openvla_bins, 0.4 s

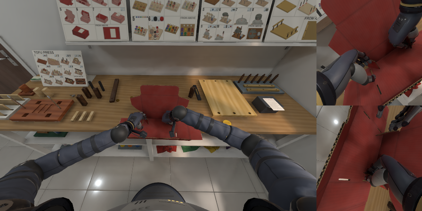R 89 120 716, 42 43 80, -85 -12 51, 0, tips 14 35 124, 21 48 125, 3 47 122, -12 45 119, -26 50 108. L -93 106 671, 21 40 89, -20 91 -36, 40, tips 15 -19 124, 21 -74 125, 4 -74 125, -12 -75 122, -28 -76 110. Base. Head 0 48. Camera 1471, 0 -67 -74

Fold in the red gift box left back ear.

128 128 128 128 128 128 0 128 128 128 128 128 128 128 128 128 128 128 128 128 128 128 127 128 128 126 129 128 106 128 128 128 128 128 128 128 128 128 128 128 128 128 128 128 128 128 128 128 128
